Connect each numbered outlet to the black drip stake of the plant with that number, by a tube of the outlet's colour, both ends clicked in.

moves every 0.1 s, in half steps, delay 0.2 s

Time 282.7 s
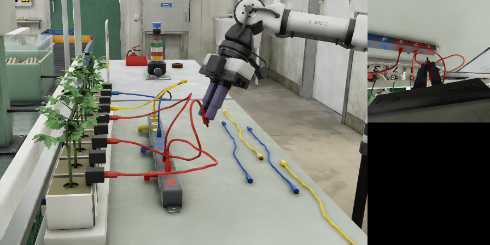C516 R506563473453582467555499417011e622524474

R447586476486514528500e504588500
R463580486492506515500
R477564492
R486546496499500503500
R493526499
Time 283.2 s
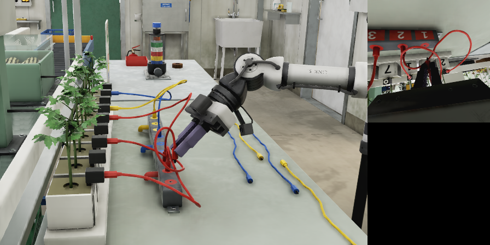C516 R495580467434565464546498411011e623539473

R497512499
hold
R500504500
hold
hold
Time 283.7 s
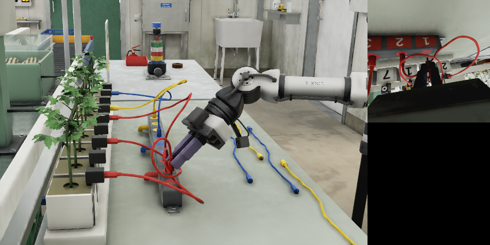C516 R493585466433565464546499411011e622543474

hold
R498508501
R498516501502502499500
R498518501
R500514500
R500512500
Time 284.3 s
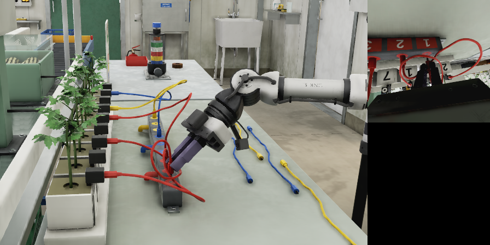C516 R493587467433565465546499411011e622544474

R500512500
hold
hold
hold
R500516500
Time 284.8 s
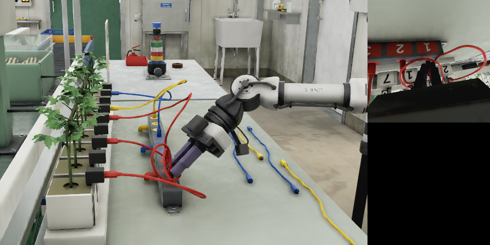C516 R493589466433565465546499411011e622545474

R500524500
R500530500
R500536500
R500540500
R498544501
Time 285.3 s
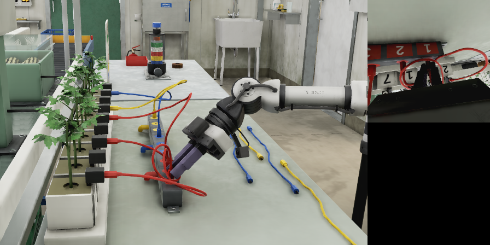C516 R493590466431563464545499411011e623547475

hold
R497538499
R498520501
R498504501
R498500501
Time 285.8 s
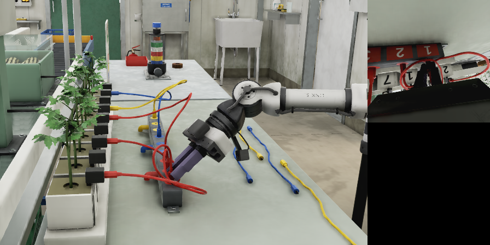C516 R493591466431563464545499411011e623548475

hold
hold
hold
R500500500501500502514
hold
hold
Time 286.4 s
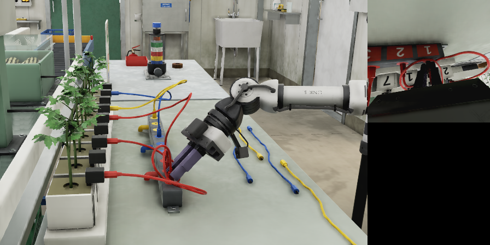C516 R493591466433565465546499411011e622546474

hold
hold
hold
R502498499
R511486503
R521470509
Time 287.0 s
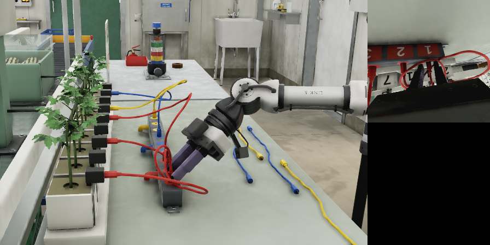C516 R493591467432565465546500411025e622546474

R525442514e525472491
R528416514e527458490
R535398520502500499500e525444491
R546390523503498496497e532438492
R566402535504494491500
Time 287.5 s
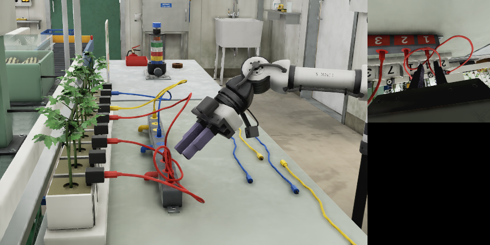C516 R500574470433565465546500411025e628537472

R584422543508488485500
R585452548518474474500
R573474543527460465500
R547494534530446463500
R528502523532434467500
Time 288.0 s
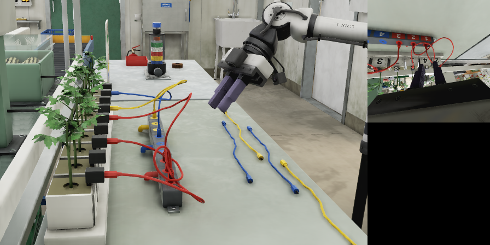C516 R518557479447576463558501418022e635524472

R516508517535428472500
R511508512536428478500e430500517
R510508510537428485500e449490516
R509508509537428489500e466484513
R506506508536426495500e483496507
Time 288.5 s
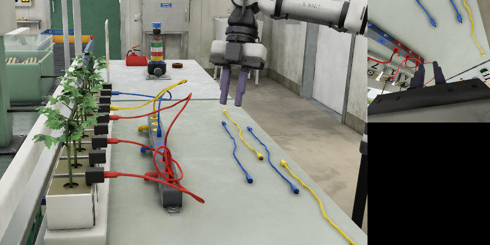C516 R524558484489595472594500465022e618516476

R506508511536426499500e495494503
R506508508534426504500e516496496
R508506507532424510500
R506508508530424513500
R507510510526424515500
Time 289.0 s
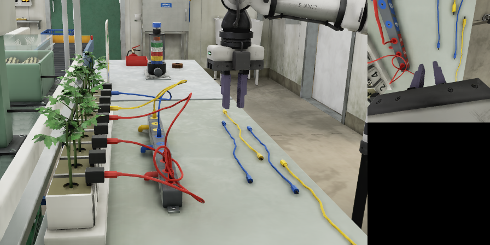C516 R526560486500600501595499531022e615513477

R510512510521424518500
R511510512518422520500
R513510511514422522500
R514512513511422521500
R515512515509420520500
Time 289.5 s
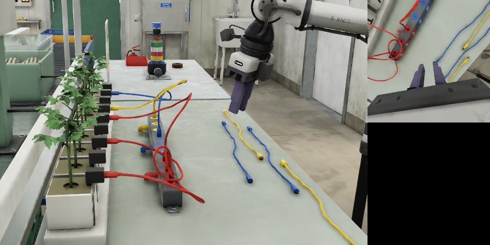C516 R529562489474596513547501588022e633520472

R515512515505420522500e556498499
R515514515501420522500e544492501
R516516517500420521500e522482504
R515518515496420518500e497476504
R515518515493420517500e472476503
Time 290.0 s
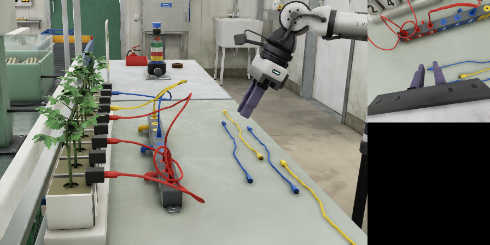C516 R533566493454588489477500597022e646518472

R515522515491418514500e443480503
R514522513490418512500
R511526512490418510500
R511534512489418508500
R509554509490418503500e378500527
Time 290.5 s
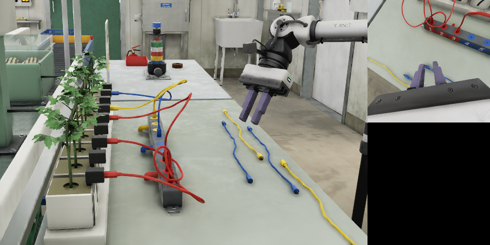C516 R536570496463581454423500563022e636514473

R504570507494422501500e383492535
R502580504497438499500e405498535
R499582503500458500500e434522524
R500570500500476500500e464540508
R497552499500486500500e480536501
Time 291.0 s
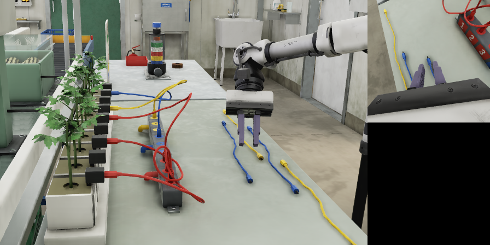C516 R538589498499577436400501502022e604515481

R498532501e489520501
R498518501501498502500
hold
hold
R500500500
